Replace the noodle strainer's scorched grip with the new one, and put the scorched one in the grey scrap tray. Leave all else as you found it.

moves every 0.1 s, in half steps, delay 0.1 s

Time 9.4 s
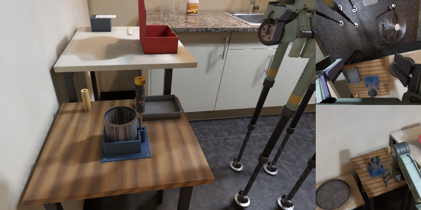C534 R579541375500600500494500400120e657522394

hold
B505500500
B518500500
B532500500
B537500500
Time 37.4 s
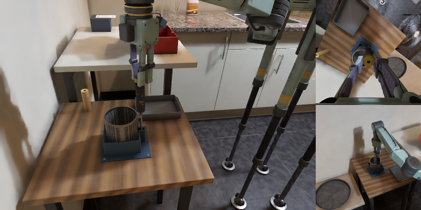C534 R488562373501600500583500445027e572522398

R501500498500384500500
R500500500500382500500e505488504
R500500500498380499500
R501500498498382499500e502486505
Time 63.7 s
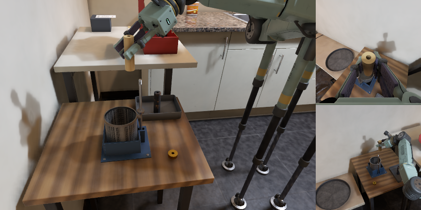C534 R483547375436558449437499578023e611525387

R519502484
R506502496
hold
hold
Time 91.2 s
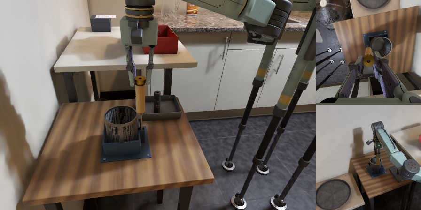C534 R488563373500600500403500524027e572528396

R501500498500616500500
R500500500500612500510
R500500500500586500500e498500499
R500500500500552500500
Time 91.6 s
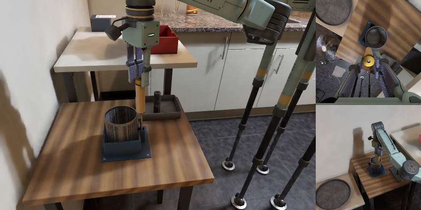C534 R488563373500600500447500585033e572529396

R500498500500524500500
hold
hold
hold
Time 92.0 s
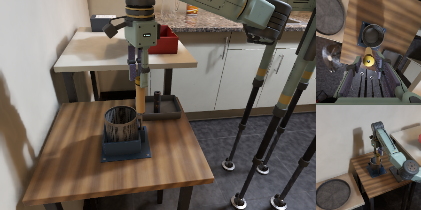C534 R488563373500600500456500590037e572529396

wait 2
R500500500500486500500
R500500500500464500500
R500502500500430500500
R500502500500400500500e502494501
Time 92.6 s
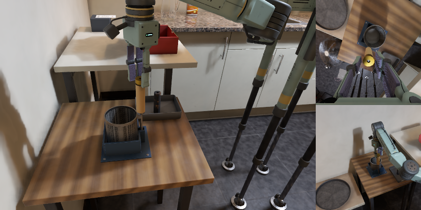C534 R488563373500600500433500574037e572529396

R500500500500388500500
R500498500500384500500e501490503
R500500500500382500500
R501500498500384500500
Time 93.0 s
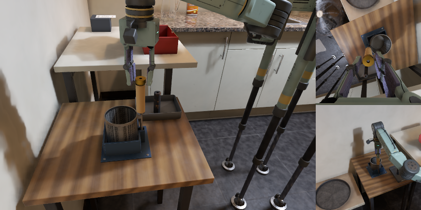C534 R488563373500600500400500500037e572527396

R500500500500382500500e501492503
R500500500500384500500
R500500500500384500500e501492503
R500500500502384501500
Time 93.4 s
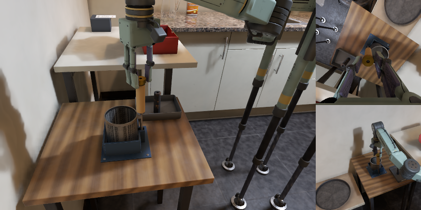C534 R488563373500600500435500424037e572526396

R500500500500380500500e501490503
R500500500500382500500
R499498502500384500500
R500500500500384500500e501492503
